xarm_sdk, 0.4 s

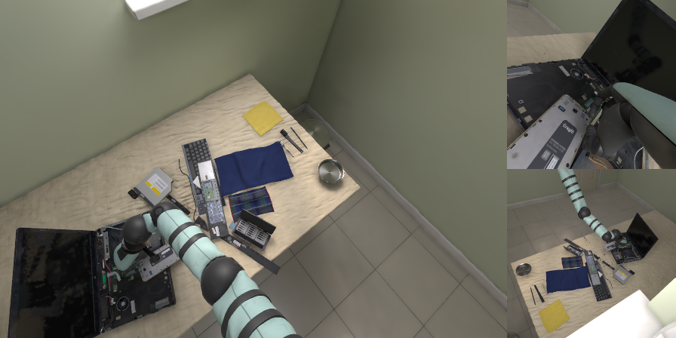R 460 302 797, 0 0 -100, -3 100 0, 4, tips 16 33 109, 22 60 110, 5 43 74, -11 40 66, -27 38 60. Base. Camera 246 -34 1576, 30 -22 -93, -59 -81 0
arm.set_servo_cartesian([460.5, 301.5, 796.8, 180.0, 0.2, -178.4])
arm.set_gripper_position(37)
arm.move_thumb(15.5, 32.6, 108.6)
arm.move_index(22.1, 60.1, 109.7)
arm.move_middle(5.0, 43.5, 74.4)
arm.move_ring(-11.3, 40.2, 66.5)
arm.move_little(-27.0, 37.5, 59.8)
base.move(0.0, 0.0, 0.0)

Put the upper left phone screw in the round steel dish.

arm.set_servo_cartesian([460.5, 301.0, 794.7, 180.3, 1.8, -179.5])
arm.set_gripper_position(33)
arm.move_thumb(15.6, 32.9, 108.9)
arm.move_index(22.0, 60.2, 109.8)
arm.move_middle(5.0, 43.5, 73.8)
arm.move_ring(-11.3, 40.1, 66.5)
arm.move_little(-27.1, 36.7, 59.6)
base.move(-0.1, 0.0, 0.0)
